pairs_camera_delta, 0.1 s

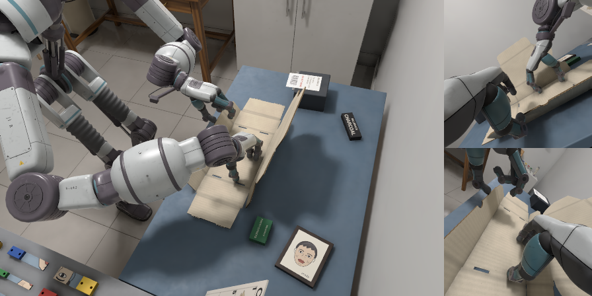R 68 54 1055, 16 65 74, 55 -68 48, 75, tips 21 11 153, 30 106 154, 6 105 154. L 4 -96 1116, 55 68 49, -73 11 68, 33, tips 24 -21 138, 24 -95 140, 9 -54 93. Base. Camera 881, -8 -63 -78

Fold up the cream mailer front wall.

R: position x=+0 y=+17 z=+20 rotation rx=+0.5 ry=-0.7 rz=-0.4 grip=-3 thumb thumb_x=+1 thumb_y=+2 thumb_z=+1 index index_x=+3 index_y=+0 index_z=+0 middle middle_x=+0 middle_y=-1 middle_z=+0 | L: position x=+28 y=+8 z=-11 rotation rx=+0.9 ry=-1.6 rz=+1.8 grip=-4 thumb thumb_x=+1 thumb_y=-4 thumb_z=+0 index index_x=+0 index_y=+0 index_z=+0 middle middle_x=+0 middle_y=+0 middle_z=-1 | base forward=+0 left=+0 turn_left=+0.0
